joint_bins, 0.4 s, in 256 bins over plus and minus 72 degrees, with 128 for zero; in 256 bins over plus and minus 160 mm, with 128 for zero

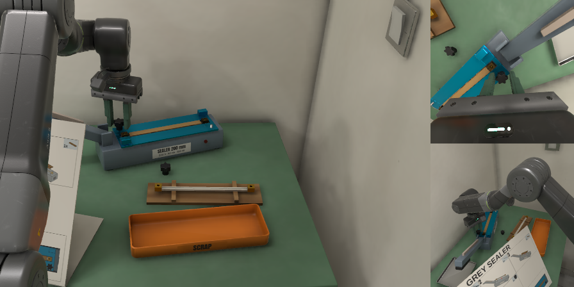R joints -24 63 49 0 68 14, 706 217 85, 0 0 -100, -18 98 0, 32. Torso joints 470. Base. Camera -238 -389 780, 78 29 -56, 38 -92 5

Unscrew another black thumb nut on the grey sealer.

128 128 128 128 128 213 74 128 128 128 128
